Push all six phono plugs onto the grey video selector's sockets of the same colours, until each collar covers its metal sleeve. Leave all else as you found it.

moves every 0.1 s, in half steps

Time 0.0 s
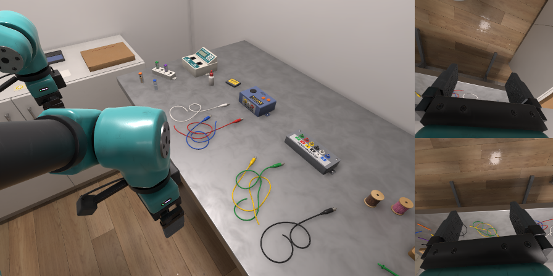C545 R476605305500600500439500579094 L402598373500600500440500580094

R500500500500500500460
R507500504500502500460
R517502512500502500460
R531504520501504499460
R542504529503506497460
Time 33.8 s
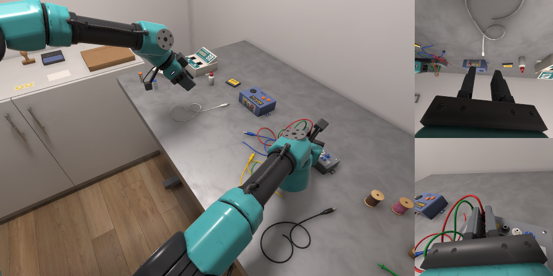C545 R581625377555516582583500445010 L489611424559580512481499598032

hold
R500500500500500500500
hold
hold
hold
R500500500500500500510
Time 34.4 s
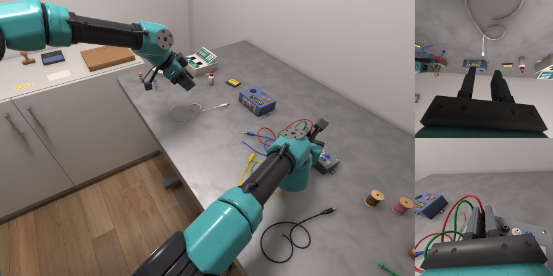C545 R581625377555516582583499445010 L488611424559580512481499598032

hold
hold
hold
hold
hold
R497496497497498500500
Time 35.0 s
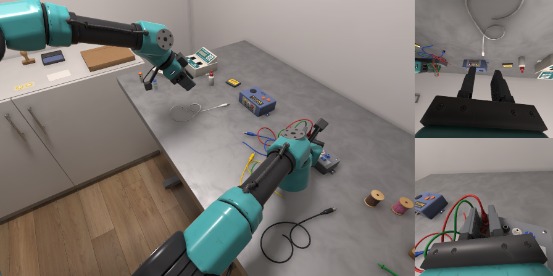C545 R581626377555516582583499445020 L488611424559580512481499598032

R493494493493494501500
R489492489487490498500
R485496487482488493500
R482490484478484488500
R480488483476482487500
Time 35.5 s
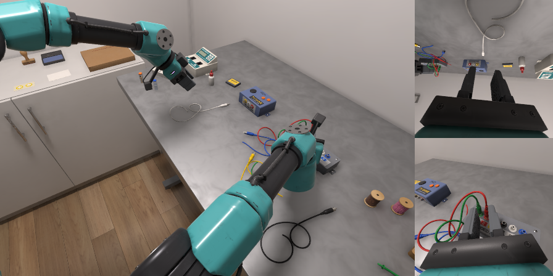C545 R577623374546526585589486456020 L488611424559580512481499598032

R478482480476480484500
R476478481476478481500
R478474483476476478500
R478472486478476477512
R479470487481476477500
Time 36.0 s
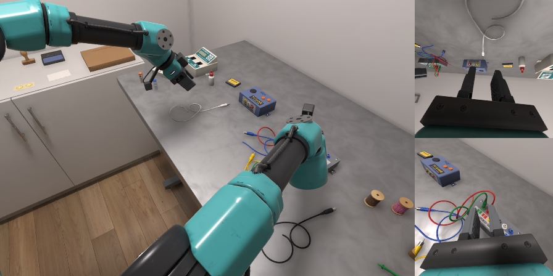C545 R571616369535536587590461480025 L488611424559580512481499598032

R480468488482476476500
R485468490483478474500
R486468491483478474500
R487468493483478474500
R486468494483478474500
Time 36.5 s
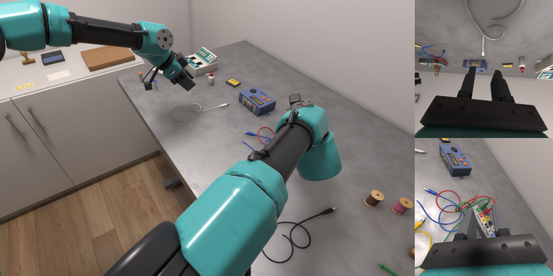C545 R566608366525543587579439507032 L488611424559580512481499598032

R485468496485478473500
R482468495485478473500
R479472495483476474500
R475472497483476474500
R470480498483476477500
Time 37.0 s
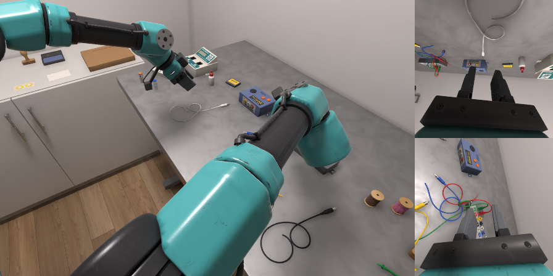C545 R561600365518550584557425533032 L488611424559580512481499598032

R463482499482474479500
R460490499482474479500
R459496501482474479500
R458502499482472479500
R458502499482472479500
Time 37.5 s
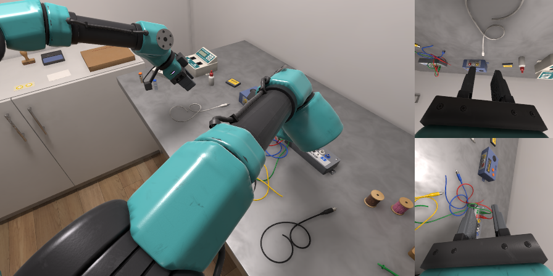C545 R549598365509562578530423557032 L488611424559580512481499598032

R459508501482472481500
R460510502482472481500
R460512502482472481500
R459514501482472481500
R463518499482472481500
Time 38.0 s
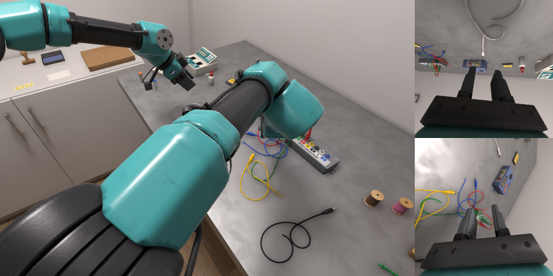C545 R539602365502573568499432573032 L488611424559580512481499598032

R466518500482472481500
R467522501480470483500
R470526501480470483500
R477532500480472483500
R482536498482472484500
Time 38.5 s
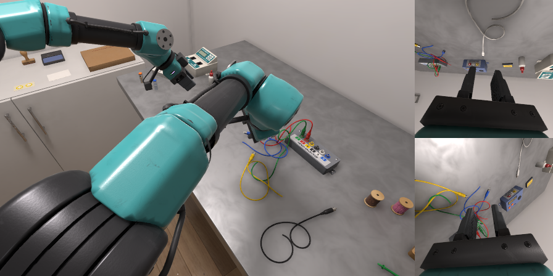C545 R531609365498584554467449579032 L488611424559580512481499598032

R489538500482472484500
R496540499482472481500
R500542497482472481500
R507540496482472481500
R510540496480472483500
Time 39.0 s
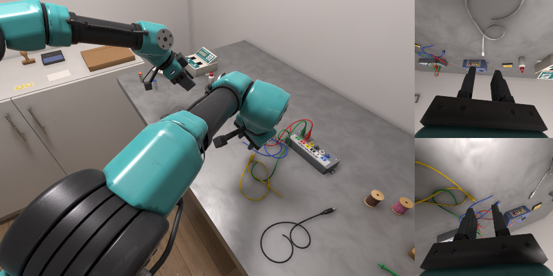C545 R531620364500593538439470573032 L488611424559580512481499598032

R510540496480472483500
R510538496480472483500
R510534496480470483500
R509526497482474484500
R507522499483476486500
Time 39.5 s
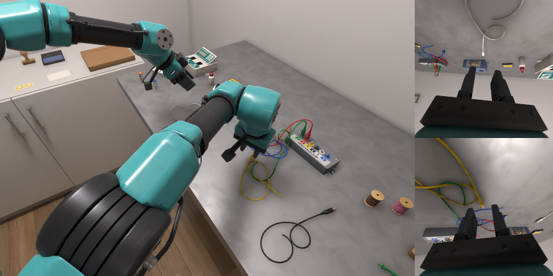C545 R533628363507597521419493558032 L488611424559580512481499598032

R507516499487482490500
R504510499492488494500
R503506500496494496500
R501504501497496497500
R500502500
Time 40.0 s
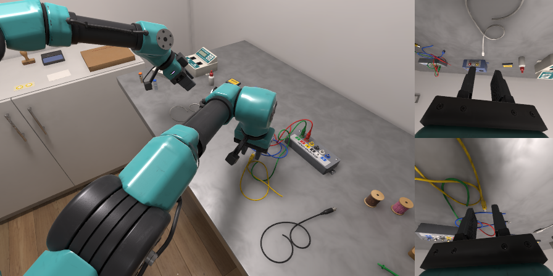C545 R534631363510598517414500550032 L488611424559580512481499598032

R500500500500500500500
R500500500
hold
hold
hold
R500508500500500500488
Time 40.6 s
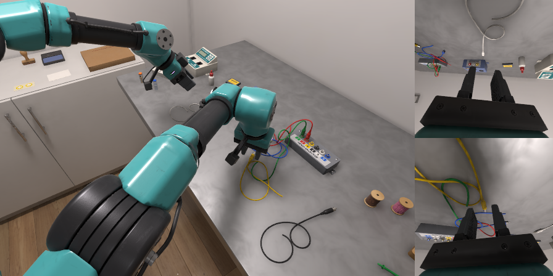C545 R534631363510598517414500550031 L488611424559580512481499598032

R499518499
R499526499
R501528499
R501530499
R500524500
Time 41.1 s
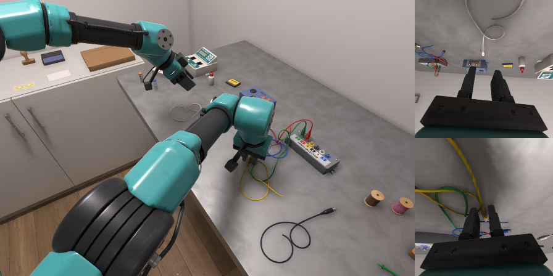C545 R534638363510598516414500550020 L488611424559580512481499598032

R500514500
R503508500
hold
R500504500
R500504500500500500480
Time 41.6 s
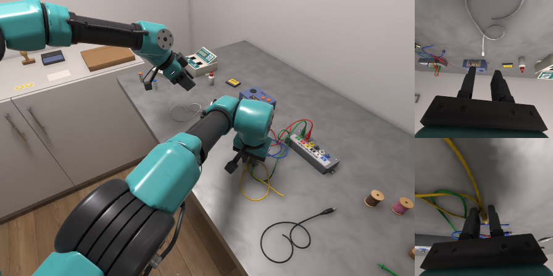C545 R534639363510598517414500550019 L488611424559580512481499598032

hold
hold
hold
hold
hold
R500498500501500501500 L503500500497498500500
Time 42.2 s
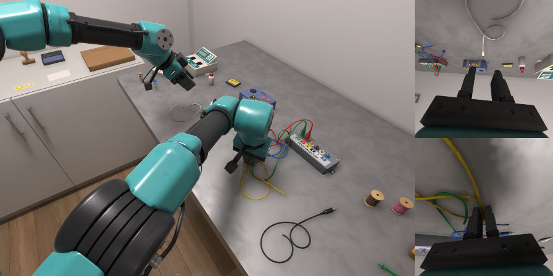C545 R534639363510598517414500550010 L488611424559580512481500598032

R499492501504502501500 L504502499496494499500
R496484501507508504500 L509504497493490498500
R494478503510512507500 L510502496489486497500
R493474504513518510500 L514504495483480497500
R491466506517524514500 L514504495480474497500
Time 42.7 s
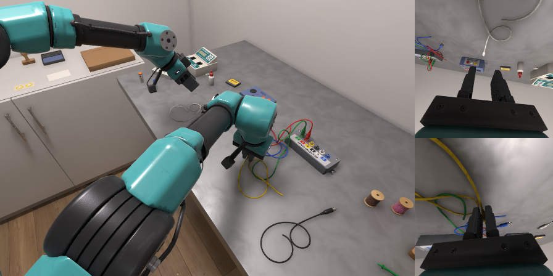C545 R533634364506597525420490559010 L491612423559580511467511594032

R491464506520526517500 L518504493479470495500
R491460506521528516500 L520502492477470494500
R494460506520528517500 L520504492477470494500
R496458507520528517500 L521506493477470494500
R500458506520528517500 L521506493477470494500
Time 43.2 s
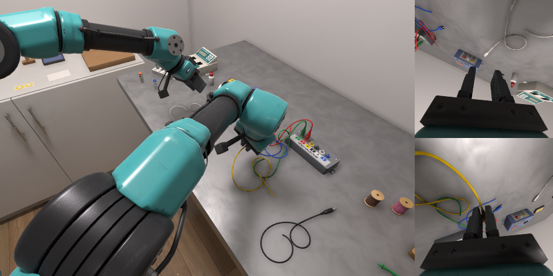C545 R531623365500591542442466574010 L497613421560579512444532576032

R500456506520528517500 L520506495477468494500
R506458506520528517500 L521504496477468494500
R510460507520528517500 L521506496477470494500
R515460504521528519500 L521506496477470494500
R517462503520528517500 L521506496477470494500
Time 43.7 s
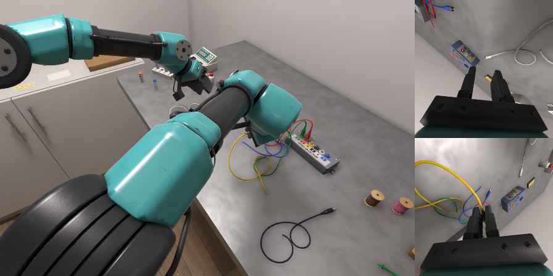C545 R534612367499581558470444578010 L502615420561578512427549548032

R523466503520528517500 L521504496476470493500
R525468503520528517500 L520506497476470493500
R533472502520526520500 L520506500477470494500
R533472502520526520500 L518506502477470494500
R535478502518528519500 L520506500477470494500
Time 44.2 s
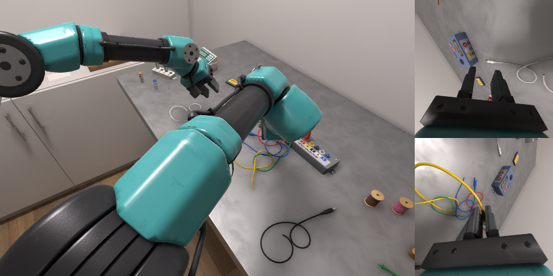C545 R542604368503570572502428570010 L508616420562578513421560513032

R538480502520528517500 L520506500479470493500
R541484499521528519500 L518506502477468491500
R541484499520526520500 L517508503476468493500
R541486499520526520500 L518508505476470493500
R542490498520526520500 L518508505479472493500
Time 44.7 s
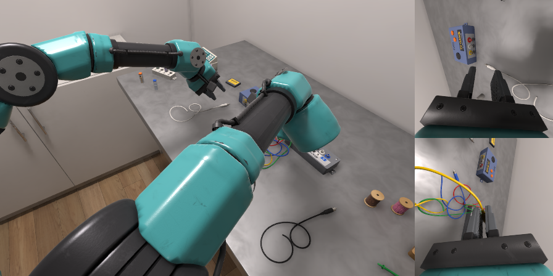C545 R553599368511557581532420551010 L513618421563576514427565477032

R544492499520526520500 L515506504479470493500
R545494501521526522500 L515508504477470491500
R544496499522526520500 L515506507477470491500
R544500499522526520500 L515510507477470491500
R544506502521524522500 L513508507477470491500
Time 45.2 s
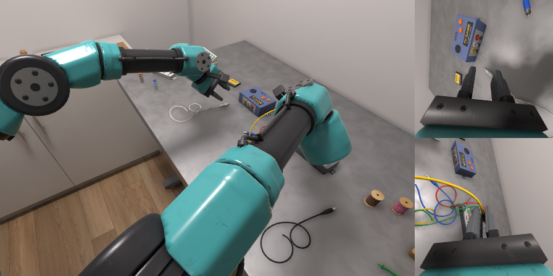C545 R565598368522543587557422524010 L517620422565575516444561444032

R544510502521524522500 L511508509477470491500
R540516503521524522500 L513508510477470491500
R535520505521522522500 L511512509477470491500
R530526505521520524500 L510510510477470491500
R527526505521520524500 L510510510477470491500
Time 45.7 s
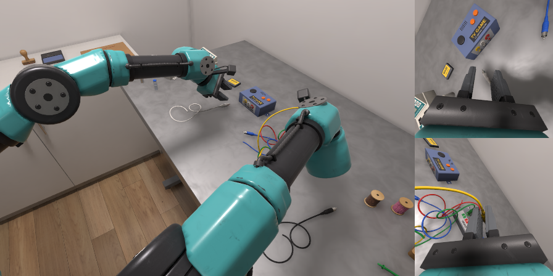C545 R575604369532532589576435496010 L520623425566573519469549419032

R523532506519520526500 L508510511476470490500
R518534507521520527500 L507510513478470488500
R515532507521520527500 L507512513479472490500
R513536507518518527500 L505512511476472490500
R510530507519518526500 L504510513476470490500
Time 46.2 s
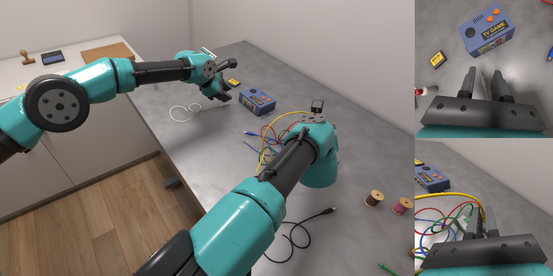C545 R579613371541525588586459471010 L522626428567571521498531405032

R508530506521518527500 L505512511476470490500
R508522503521518527500 L504512510477472491500
R507518502519516529500 L501512513477472491500
R507514499518516527500 L500512511479474490500
R507510499517516523500 L501508510479476490500
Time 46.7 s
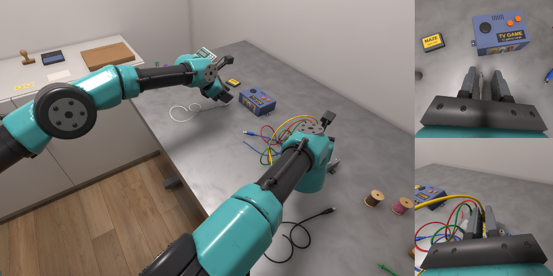C545 R581618371550521584587489452010 L522629431567570524525509404032

R506506500514512517500 L501504507483480491500
R504504499510508513500 L500504506489484494500
R503502497506504509500 L499502504494490497500
hold
L500502500499500501500
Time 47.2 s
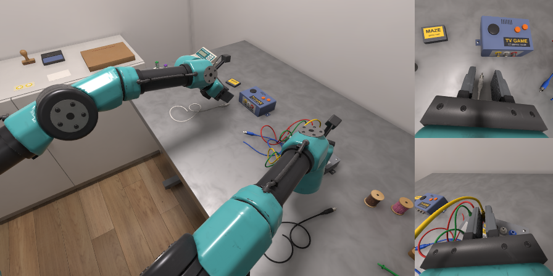C545 R582619371552520583585500447010 L522630432567569525535500406032

hold
hold
hold
hold
hold
R501502504
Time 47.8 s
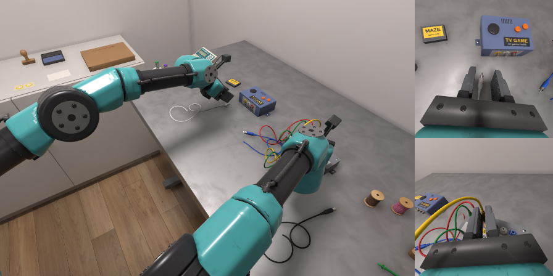C545 R582619371552520583585500447010 L522630432567570525535500406032

R504502507
R503506509500502500500
R504508507
R501508504
R501508501
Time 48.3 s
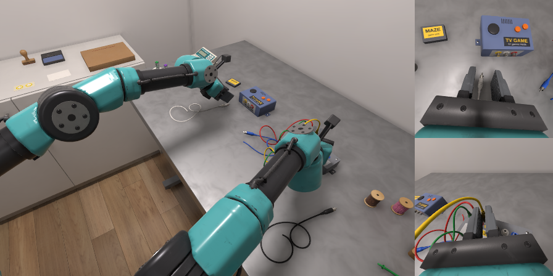C545 R583621373553520583584500446010 L522630432567570525535500406032

R503508500
R500510500
R500508500
R500508500
R500508500
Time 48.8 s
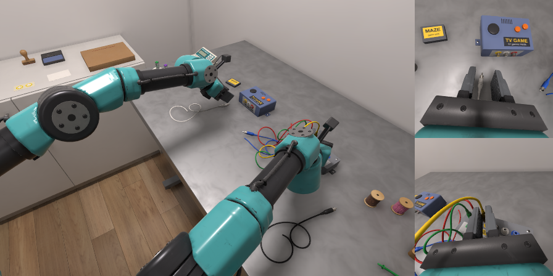C545 R583623373553520583584500446010 L522630432567570525535500406032

hold
hold
hold
R500508500
R500514500
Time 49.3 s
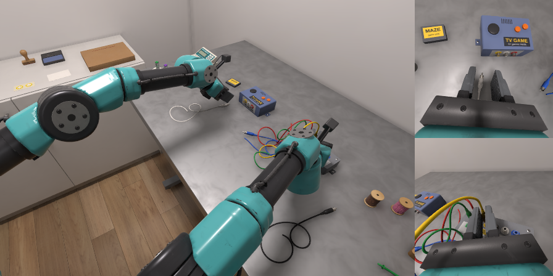C545 R583623373553519583584500446010 L522630432567570525535500406032

R500518500
R500522500499500501500
R499526499
R499530499
R497530497
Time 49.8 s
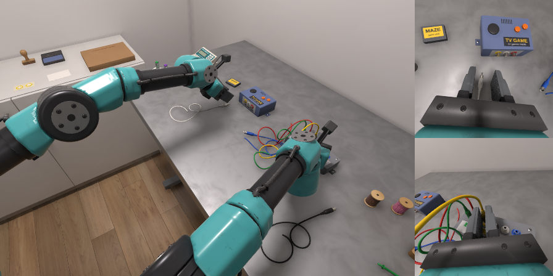C545 R583625373553518583584500446010 L522630432567570525535500406032

R497528497494498503500
hold
hold
hold
R499508499497500503500
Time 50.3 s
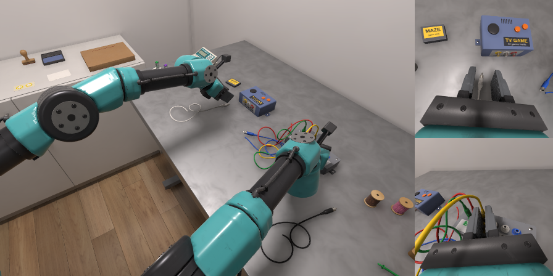C545 R583626373552519583585499447010 L522630432567570525535500406032

R499498501499500501500
R499496501
hold
hold
R500496500500500500510 L500500500
